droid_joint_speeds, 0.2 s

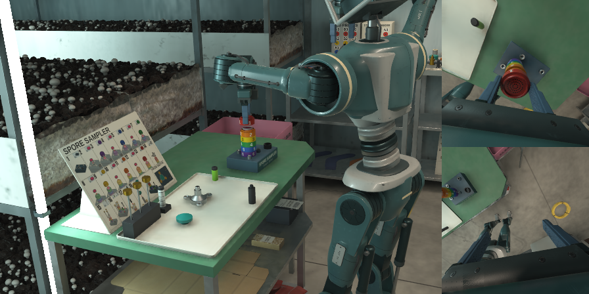R joints -9 127 35 105 -49 99 -147, 354 -325 1315, 0 0 -100, 0 -100 0, 110. L joints 97 19 -102 81 -83 81 97, 513 63 1055, 1 0 -100, 59 -80 0, 57. Torso joints 500. Base. Camera -866 1485 1653, 69 -64 -34, -69 -72 -6

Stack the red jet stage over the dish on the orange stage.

[0.00, 0.00, 0.00, 0.00, 0.00, 0.00, 0.00, 0.00, -0.05, 0.00, -0.03, 0.01, -0.04, -0.05, 0.02, 0.51, 0.000, 0.000, 0.000, 0.00]
